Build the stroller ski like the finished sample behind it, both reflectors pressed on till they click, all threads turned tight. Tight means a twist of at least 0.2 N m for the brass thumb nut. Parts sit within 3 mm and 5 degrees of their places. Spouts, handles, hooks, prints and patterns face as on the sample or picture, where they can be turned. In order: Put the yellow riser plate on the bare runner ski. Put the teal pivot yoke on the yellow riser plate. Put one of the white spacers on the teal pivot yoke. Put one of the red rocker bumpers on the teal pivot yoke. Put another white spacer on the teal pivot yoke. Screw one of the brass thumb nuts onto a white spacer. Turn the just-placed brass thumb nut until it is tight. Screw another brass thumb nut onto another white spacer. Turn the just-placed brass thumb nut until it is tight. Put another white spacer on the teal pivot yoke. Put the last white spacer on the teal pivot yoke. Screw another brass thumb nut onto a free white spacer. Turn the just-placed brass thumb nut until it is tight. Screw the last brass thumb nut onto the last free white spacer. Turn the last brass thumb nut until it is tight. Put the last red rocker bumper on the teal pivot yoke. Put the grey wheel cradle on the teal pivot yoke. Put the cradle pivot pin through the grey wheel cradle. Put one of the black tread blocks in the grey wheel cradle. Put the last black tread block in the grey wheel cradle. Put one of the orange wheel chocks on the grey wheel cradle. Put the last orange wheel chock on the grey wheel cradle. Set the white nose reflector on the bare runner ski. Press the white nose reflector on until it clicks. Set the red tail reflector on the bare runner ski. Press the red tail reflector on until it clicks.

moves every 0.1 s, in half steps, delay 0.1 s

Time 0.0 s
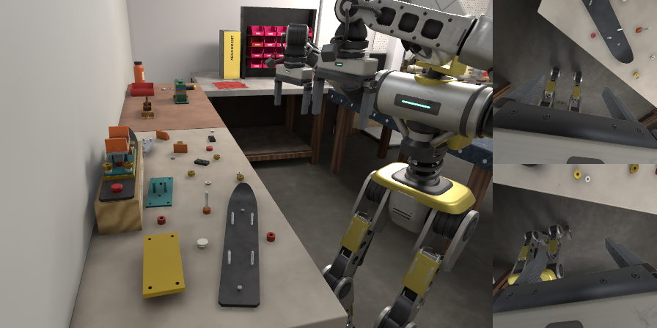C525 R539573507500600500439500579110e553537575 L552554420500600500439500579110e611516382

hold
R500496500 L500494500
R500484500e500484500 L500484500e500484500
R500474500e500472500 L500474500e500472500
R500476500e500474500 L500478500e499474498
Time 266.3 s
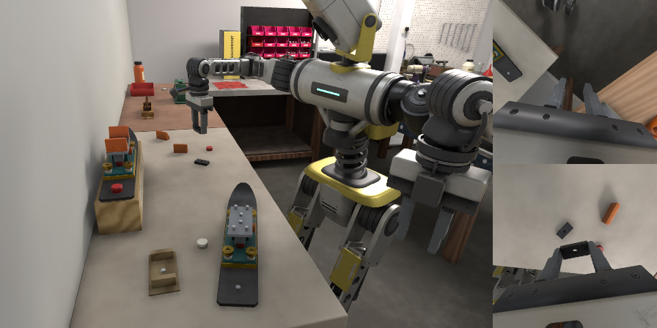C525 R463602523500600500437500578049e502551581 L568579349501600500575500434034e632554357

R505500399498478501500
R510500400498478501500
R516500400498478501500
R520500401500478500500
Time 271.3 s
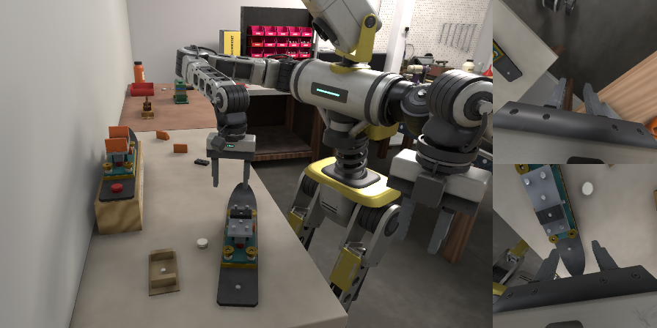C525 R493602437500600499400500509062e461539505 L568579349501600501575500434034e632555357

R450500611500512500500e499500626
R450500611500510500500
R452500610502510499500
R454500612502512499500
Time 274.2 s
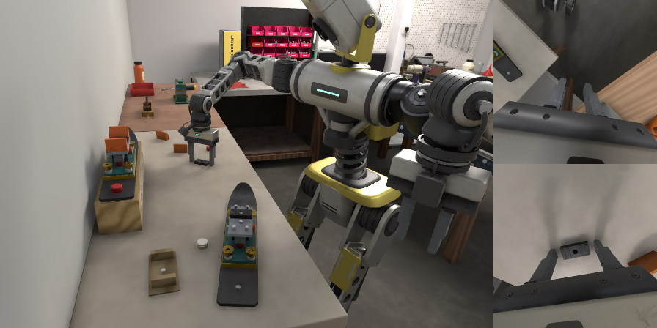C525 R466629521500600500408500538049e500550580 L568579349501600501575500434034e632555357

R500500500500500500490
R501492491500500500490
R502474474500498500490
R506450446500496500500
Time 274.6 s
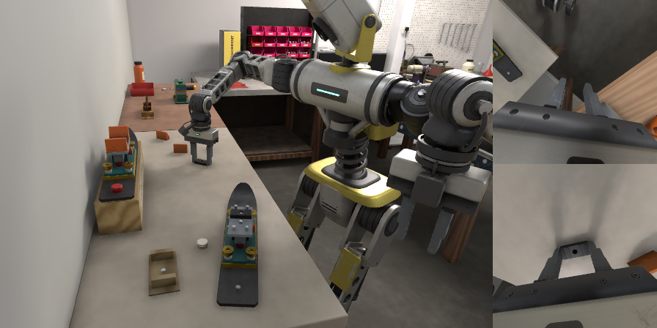C525 R466628520500600500408500538049e499550579 L568579349501600501575500434034e632555357

R511426417499492498500
R513412397500490500500
R517408389500490500500
R521422390500490500500
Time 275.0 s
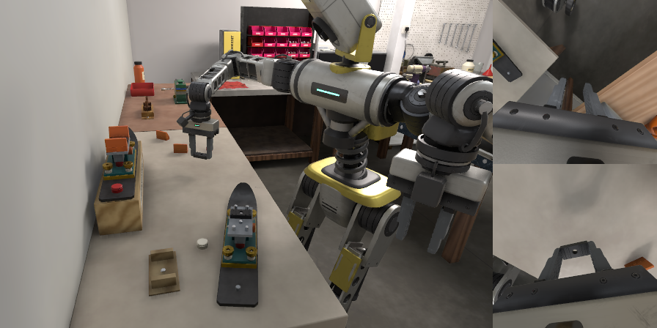C525 R468612501500600500405500532049e484548569 L568579349501600500575500434034e632555357

R526446393499490498500e421464406
R533470393499492498500
R534488392500492500500
R536498392498490501500
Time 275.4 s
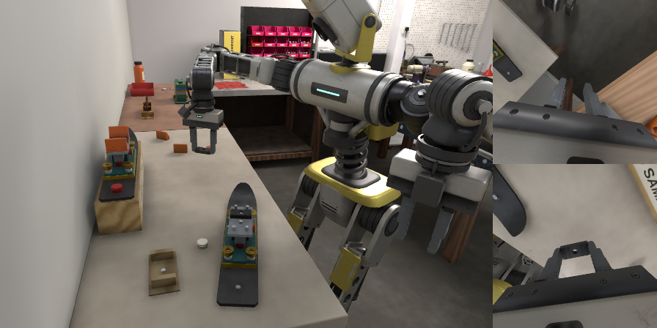C525 R474601478500600501403500526049e468541546 L568579349501600500575500434034e632555357

R537502393497490499500
R538500395497490499500e472486381
R539500395500490500500e481486378
R540500397500490500500e491490383
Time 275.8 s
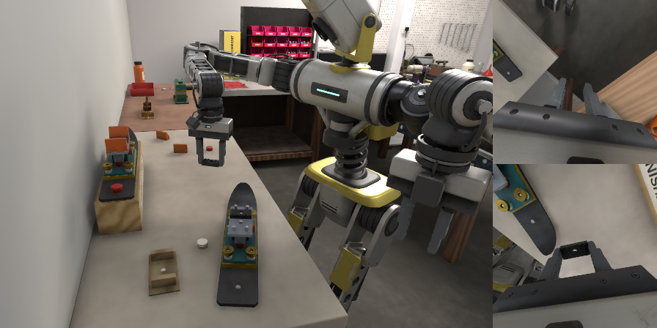C525 R482601455500600500402500519049e461538520 L568579349501600500575500434034e632555357

R542500396498490501500e502496384
R542500396498490501500e512498387
R539500395498488501500e521498390
R539500395498488501500
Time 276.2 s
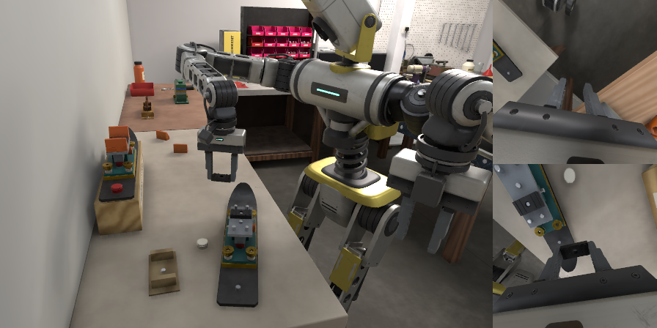C525 R491602433500600501401500512049e463537495 L568579349501600500575500434034e632555357

R538500395498490501500
R536504402500492500500
R530508412499492498500
R521512434497494499500
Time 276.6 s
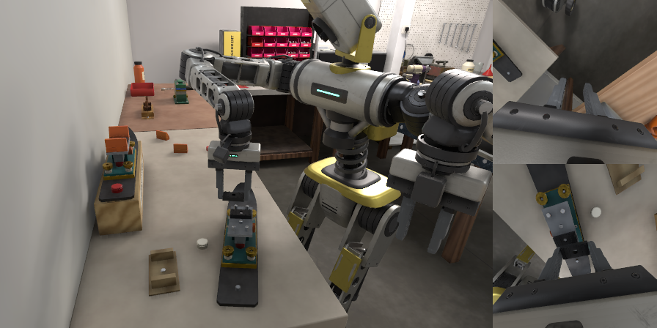C525 R500602411500600501400500504049e472540475 L568579349501600500575500434034e632555357

R510514465498496501500
R502510487
hold
hold
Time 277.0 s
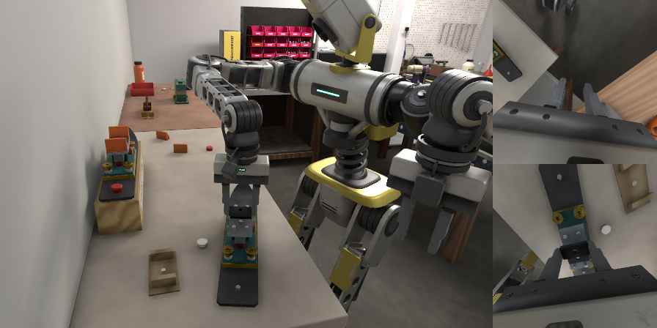C525 R502604404500600500400500502049e475542470 L568579349501600500575500434034e632555357

hold
hold
R502508508
R504516513
R501520510e497502503
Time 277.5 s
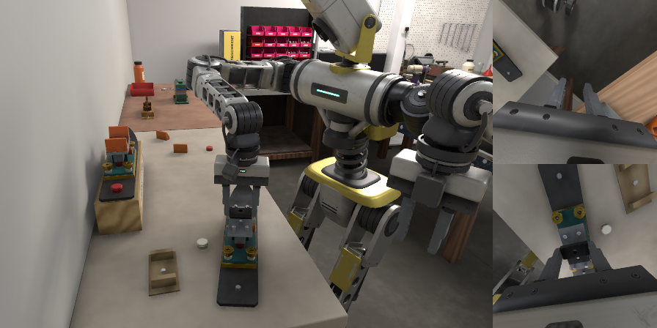C525 R502606405500600500400500502049e474542471 L568579349501600501575500434034e632555357

R499522503
R500522500
R502522499
R500516500
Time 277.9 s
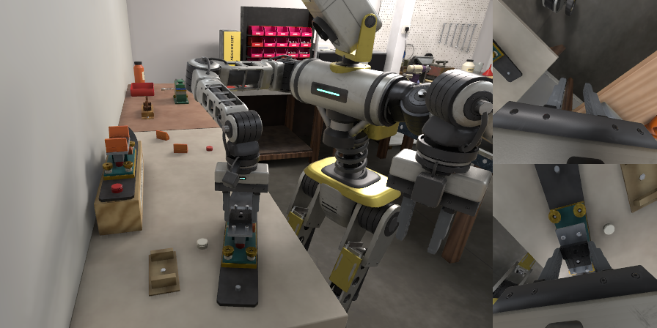C525 R502611406500600500400500502049e474544471 L568579349501600501575500434034e632555357

R500510500
hold
R500502500
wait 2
R500502500500500500513
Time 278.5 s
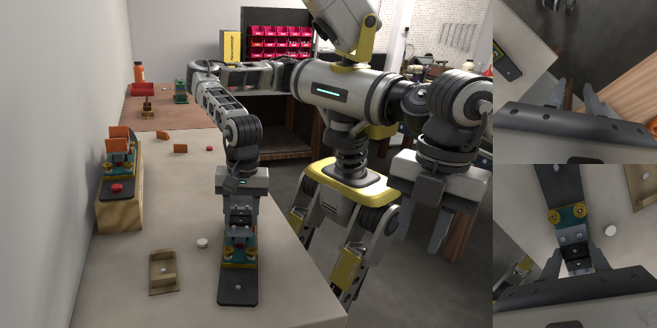C525 R502612406500600500400500502049e474545471 L568579349501600501575500434034e632555357

hold
hold
hold
R499490503
R499474503
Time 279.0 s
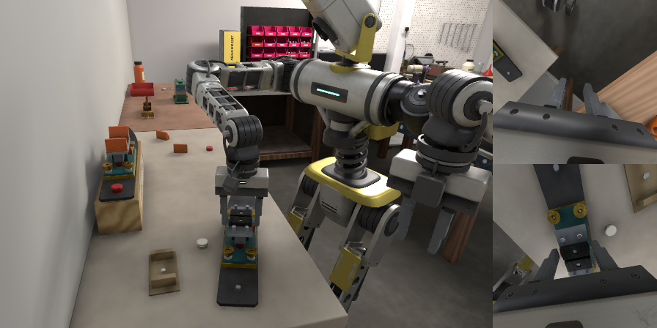C525 R502612406500600500400500502062e474544471 L568579349501600501575500434034e632555357

R491458518
R483452543
R469462573
R458482598500498500500e457480594
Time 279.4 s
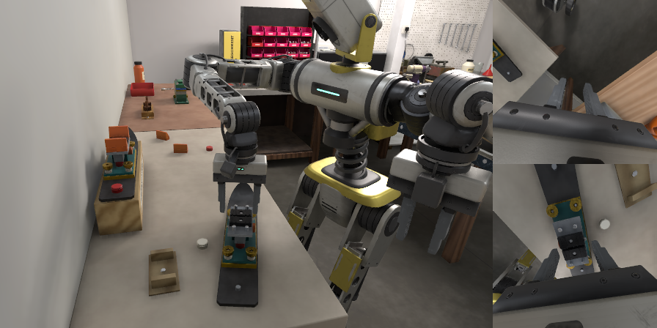C525 R499603412500600500400500502062e469540480 L568579349500600501575500434034e632555357

R452496610e459484612
R451500615
R452500617502500499510
R452502617
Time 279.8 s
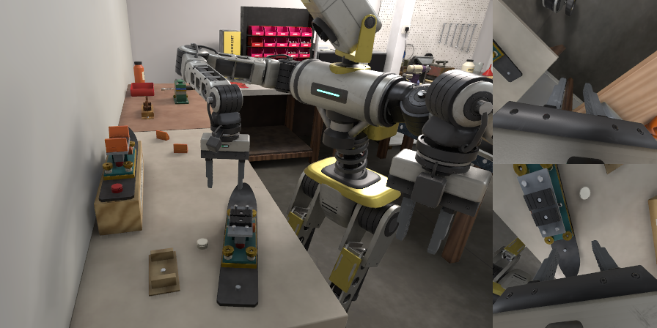C525 R489602436500600499400500501062e461538506 L568579349500600501575500434034e632555357

R452502617503498501500
R450500617e512504633
R449500615e524506633
R451500615e537514633
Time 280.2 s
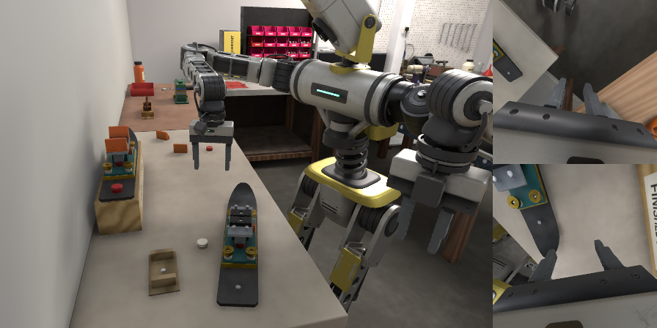C525 R479602461499600500400499500072e463540535 L568579349500600501575500434034e632555357

R452502617500498500500e552516628
R451502615e562524621
R451500615e570526606
R452500617
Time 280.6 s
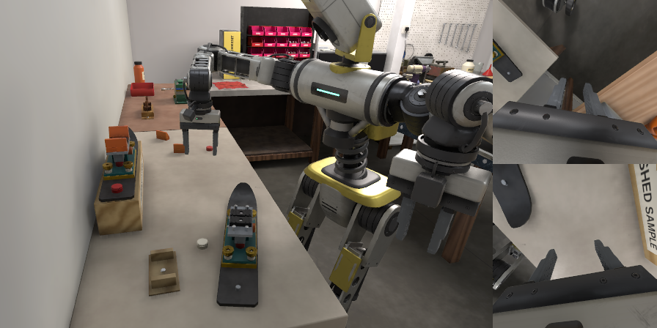C525 R468602486500600499400500499072e477545561 L568579349501600501575500434034e632555357

R452500617502500499500
R449500615
R449502615
R451502615503498501500
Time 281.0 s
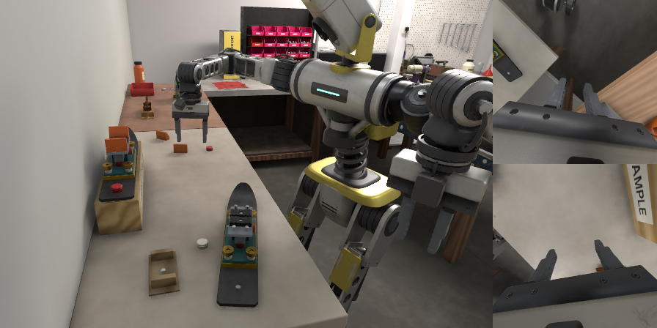C525 R458602510500600499400500499072e493549576 L568579349500600501575500434034e632555357

R452514617e559522533
R451536615
R454556605500498500500
R461568588
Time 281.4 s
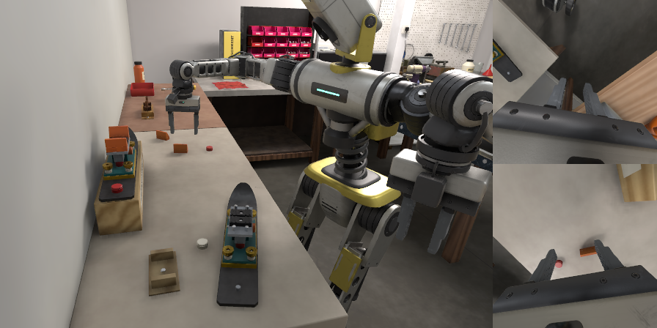C525 R447607535500600500400500498072e503553582 L568579349500600501575500434034e632555357

R472558562
R485532532
R495512510
R498502501
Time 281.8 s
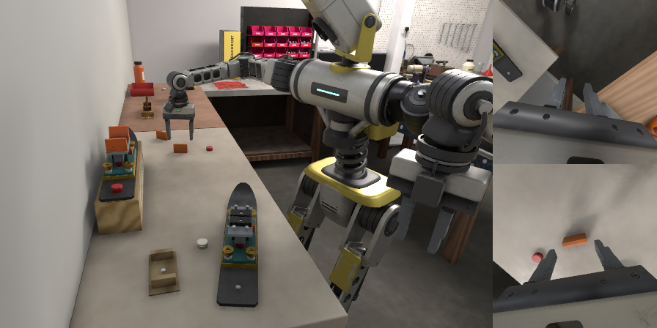C525 R443617547500600500400500498072e505552582 L568579349501600501575500434034e632555357

hold
hold
hold
R501512497
R501526497
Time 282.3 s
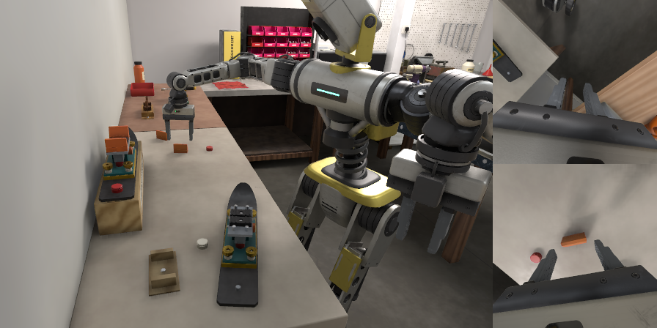C525 R442617546500600500400500498072e504552582 L568579349501600501575500434034e632555357

R501534497
R500538500
R500538500
R500534500
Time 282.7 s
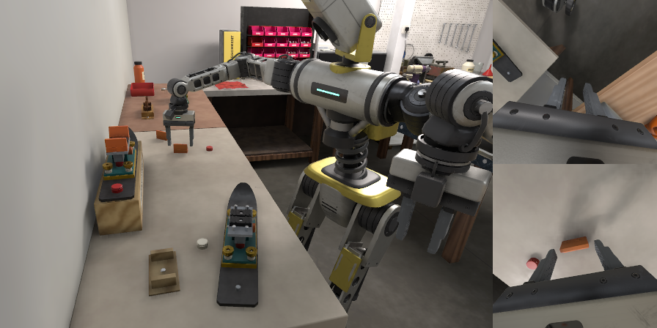C525 R443625546500600500400500498072e503552581 L568579349501600501575500434034e632555357

R500522500e497504499
R500510500e499510498
Re500504500
hold
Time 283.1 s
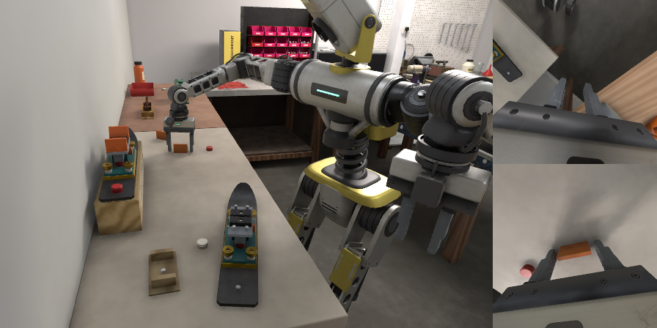C525 R442629546500600500400500498072e502552581 L568579349501600501575500434034e632555357

hold
hold
R500500500500502500460
R500500500500502500460
